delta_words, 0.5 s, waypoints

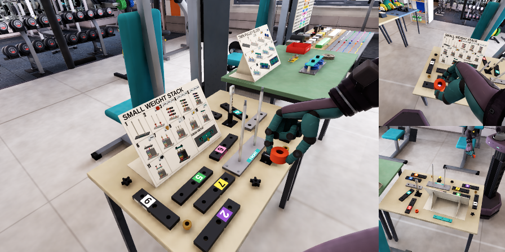R 173 304 339, -35 88 -32, -67 1 75, 16, tips 16 25 124, 16 68 125, 6 45 63, -10 43 56, -22 42 51. Base. Camera 640, -3 56 83, 100 5 0

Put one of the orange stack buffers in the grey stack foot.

R left 1 near 1 close 15t501516496i502484496m500500500r500500500l500500500 B501484509
